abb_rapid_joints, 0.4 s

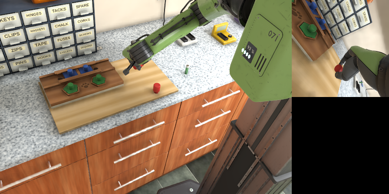R joints -31 49 115 -103 84, 204 -494 1007, -42 -21 -88, 30 -95 9, 13, tips 15 26 124, 16 65 125, 6 44 64, -10 42 57. Torso joints 927. Base. Camera 528 335 1722, -30 -63 -71, -93 35 8
MoveAbsJ [-31.4,49.3,114.9,-102.9,83.7], vmax, fine, tool0;
g_MoveTo 13.2;
Set_thumb [15.2,26.4,124.3];
Set_index [15.6,65.2,125.1];
Set_middle [6.4,43.9,63.8];
Set_ring [-10.4,42.1,56.6];
Set_torso [927.4];
Set_base [0.0,0.0,0.0];

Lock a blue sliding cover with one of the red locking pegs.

MoveAbsJ [-40.7,60.9,125.6,-104.1,109.3], vmax, fine, tool0;
g_MoveTo 0.0;
Set_thumb [16.1,37.2,122.0];
Set_index [17.0,54.4,122.1];
Set_middle [6.4,44.9,62.1];
Set_ring [-10.4,42.5,56.2];
